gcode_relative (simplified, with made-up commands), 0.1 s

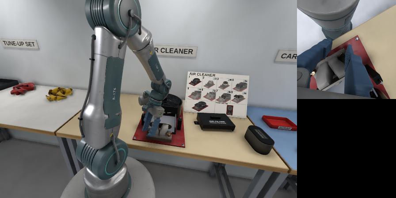R 228 -205 69, -10 33 -94, 96 29 0, 40. Base. Camera -322 -41 536, 85 -27 -45, -29 -96 2

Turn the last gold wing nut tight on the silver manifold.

G91 G1 X-0.1 Y-6.2 Z0.2
